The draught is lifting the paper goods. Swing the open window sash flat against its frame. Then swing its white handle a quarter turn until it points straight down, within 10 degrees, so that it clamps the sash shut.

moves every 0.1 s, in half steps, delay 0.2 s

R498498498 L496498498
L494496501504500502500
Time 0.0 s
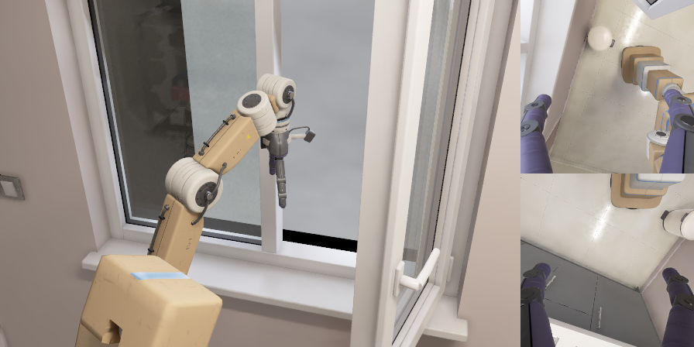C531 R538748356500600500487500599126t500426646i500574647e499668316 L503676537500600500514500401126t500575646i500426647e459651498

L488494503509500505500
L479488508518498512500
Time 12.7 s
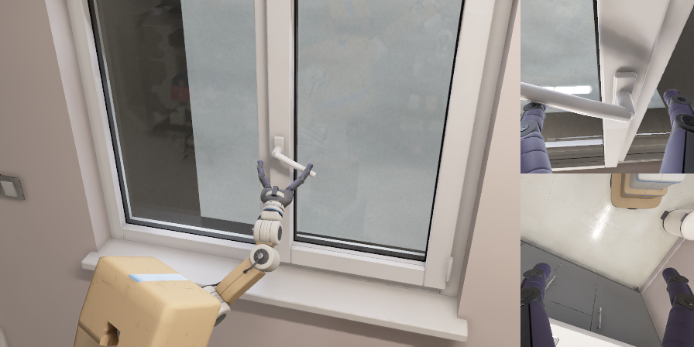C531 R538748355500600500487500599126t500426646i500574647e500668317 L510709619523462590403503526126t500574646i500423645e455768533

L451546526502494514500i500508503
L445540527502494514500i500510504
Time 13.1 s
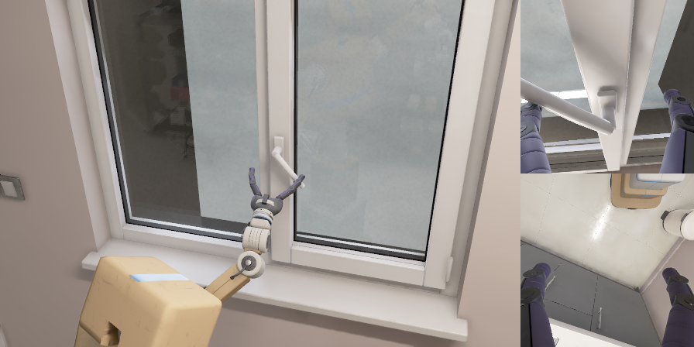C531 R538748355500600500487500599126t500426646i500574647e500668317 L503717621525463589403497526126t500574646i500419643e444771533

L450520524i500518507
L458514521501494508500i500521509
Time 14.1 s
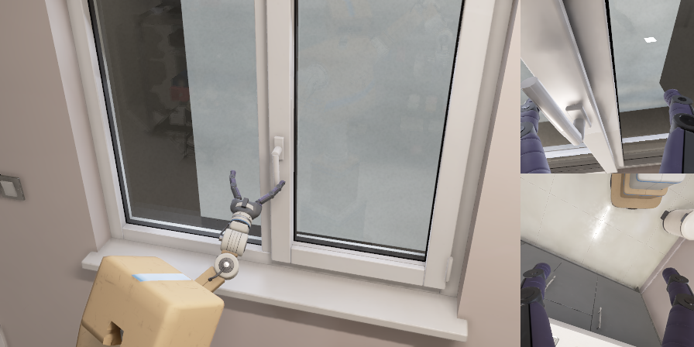C531 R538748355500600500487500599126t500426646i500574647e499668316 L488722626527464589404491525126t500574646i500418643e429772533

Li500539511
Li500540511
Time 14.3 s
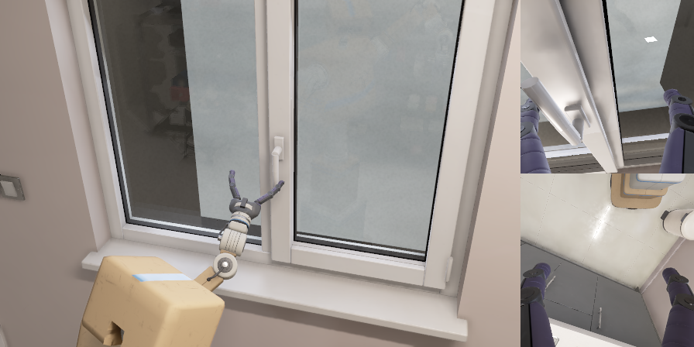C531 R538749355500600500487500599126t500426646i500574647e499668316 L488723626527464589404490525126t500574646i500417643e428772532

L487504514i500541511
L499504510i500543511
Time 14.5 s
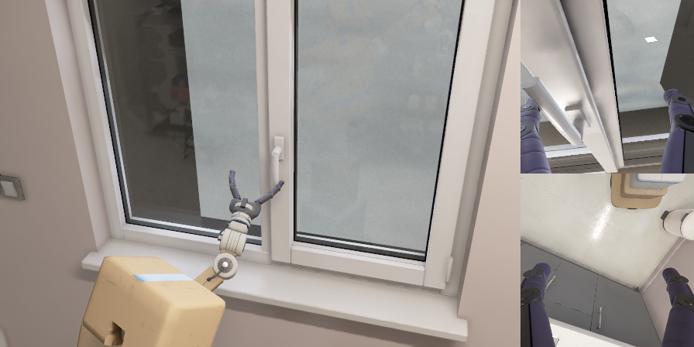C531 R538748355500600500487500599126t500426646i500574647e499668316 L488723626527464589404490525126t500574646i500418643e428772532

L507504505i500543510
L510504499i500541509
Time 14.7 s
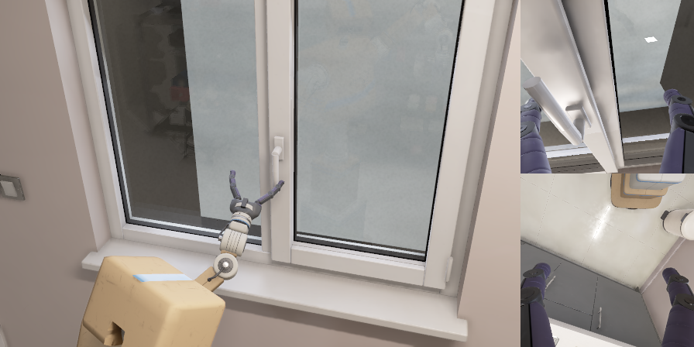C531 R538748355500600500487500599126t500426646i500574647e499668316 L489723625527464589404490525126t500574646i500421644e429772532

L503506492
L490506481i500531505
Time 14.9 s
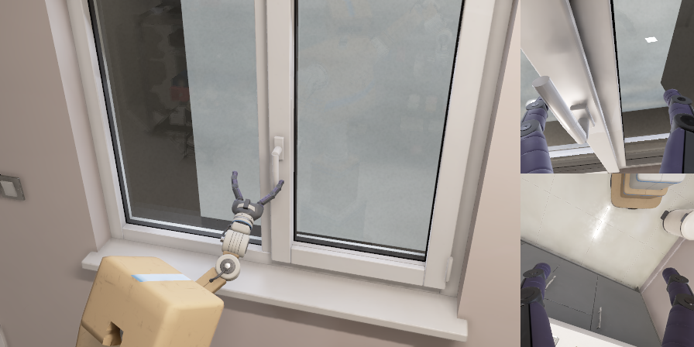C531 R538748355500600500487500599126t500426646i500574647e499668316 L491723624527464589404490525126t500574646i500430648e430772532

L476506469i500525503
L464510454i500521503
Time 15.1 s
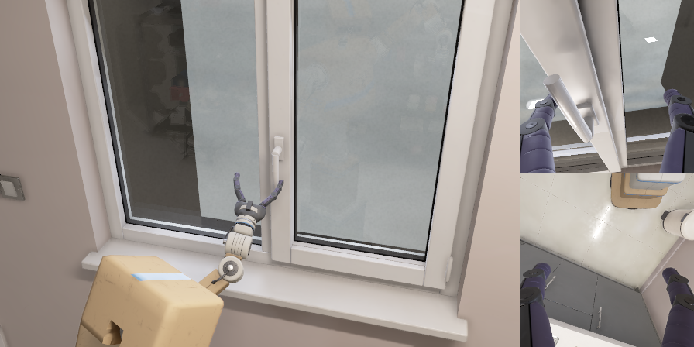C531 R538748356500600500487500599126t500426646i500574647e499668316 L492724623526464589404490524120t500574646i500437651e431773532

L458508447i500518502
L460504446i500515502
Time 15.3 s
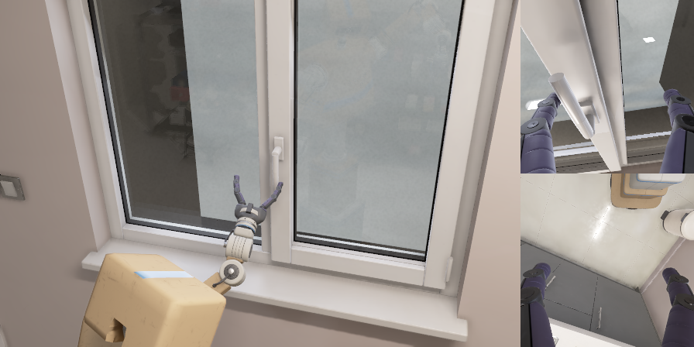C531 R539748356500600500487500599126t500426646i500574647e499668316 L492725620525464590403490523119t500574646i500438651e431774530

L477500458i500491498
L493504471i500476495
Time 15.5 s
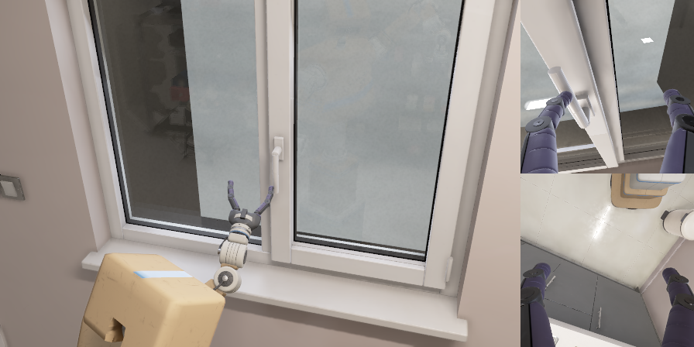C531 R537748356500600500487500599126t500426646i500574647e499668316 L486726615525464590403490522104t500574646i500453653e427777527

L500502484i500475494
L499498492i500482495
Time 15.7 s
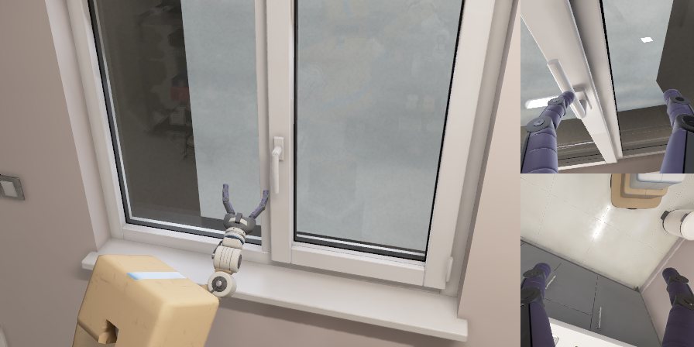C531 R537748356500600500487500599126t500426646i500574647e499668316 L484726611525464590403490523109t500574646i500449653e425778524

R496498498
hold
